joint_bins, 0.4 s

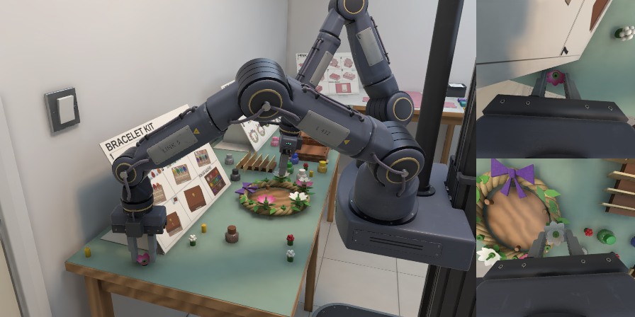R joints -37 34 -14 125 -30 24 37, 364 -69 69, 14 4 -99, 26 -97 0, 39. L joints 25 52 2 64 -24 58 -85, 565 430 23, 0 0 -100, -96 -28 0, 31. Torso joints 504. Base. Camera 111 1046 549, 32 -88 -36, -94 -34 -1

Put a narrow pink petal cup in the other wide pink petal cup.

130 123 129 128 129 132 125 91 127 126 128 128 128 131 128 65 128 128 128 128
